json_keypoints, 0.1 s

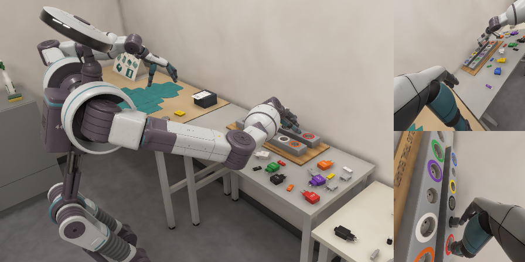R 1010 -146 102, 55 -44 -71, 62 79 0, 32, tips 22 22 154, 22 94 155, 9 55 92. L 534 396 326, 0 1 -100, -97 26 0, 119, tips 22 14 152, 30 -130 154, 6 -130 154. Base. Camera -148 -1252 1008, 40 77 -50, 86 -51 -9
{"right": {"points": [943.4, -93.3, 187.3, 993.7, -166.5, 102.4, 1026.0, -125.3, 102.2], "thumb": [22.1, 21.8, 153.6], "index": [21.9, 94.2, 154.9], "middle": [8.9, 54.7, 91.8]}, "left": {"points": [534.6, 395.6, 445.8, 467.2, 414.1, 326.0, 601.5, 378.3, 325.6], "thumb": [21.6, 13.6, 151.9], "index": [29.9, -129.6, 153.6], "middle": [5.8, -130.1, 154.5]}, "base": [0.0, 0.0, 0.000]}

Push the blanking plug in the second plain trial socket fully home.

{"right": {"points": [944.6, -92.5, 176.6, 994.7, -165.9, 91.8, 1027.0, -124.7, 91.5], "thumb": [21.1, 21.9, 153.6], "index": [21.9, 94.3, 154.9], "middle": [8.9, 54.8, 92.1]}, "left": {"points": [535.3, 396.6, 445.1, 467.8, 415.1, 325.4, 602.1, 379.3, 324.8]}, "base": [0.1, 0.1, 0.000]}
